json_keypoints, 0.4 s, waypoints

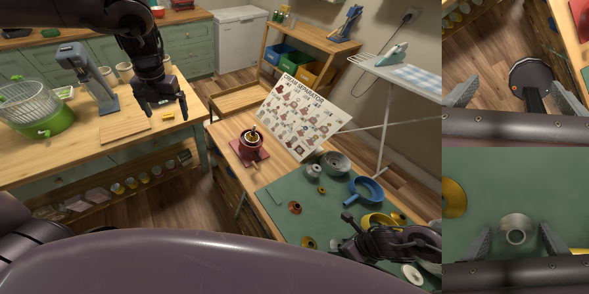R 199 -432 22, 0 0 -100, 57 -82 0, 72. L 461 221 374, 0 0 -100, 0 -100 0, 110. Base. Camera 126 8 692, 58 7 -81, 12 -99 0
{"right": {"points": [198.4, -432.4, 142.0, 172.5, -394.2, 22.0, 225.1, -470.1, 22.0]}, "left": {"points": [461.6, 220.9, 494.0, 461.3, 156.0, 373.9, 461.2, 286.0, 374.1]}, "base": [0.0, 0.0, 0.000]}

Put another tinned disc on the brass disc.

{"right": {"points": [197.5, -433.0, 141.5, 179.1, -405.2, 21.4, 217.4, -460.5, 21.6]}, "left": {"points": [461.5, 220.9, 494.0, 461.3, 155.9, 374.0, 461.3, 285.9, 374.0]}, "base": [0.3, -0.1, 0.001]}
